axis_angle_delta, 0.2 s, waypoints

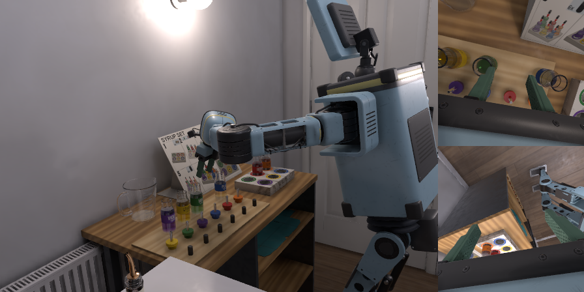R 312 -393 1096, 2 25 -97, -100 8 0, 110. L 510 357 1022, 34 3 -94, 13 -99 2, 54. Base. Camera -428 1278 1470, 66 -71 -26, -74 -67 -5

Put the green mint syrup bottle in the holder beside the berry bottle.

right position: 0.1 0.0 0.0; rotation: -0.77 0.62 0.12 0.1
left position: -0.2 5.2 -0.9; rotation: 0.29 0.94 0.17 0.9
base: 0.0 0.0 0.0
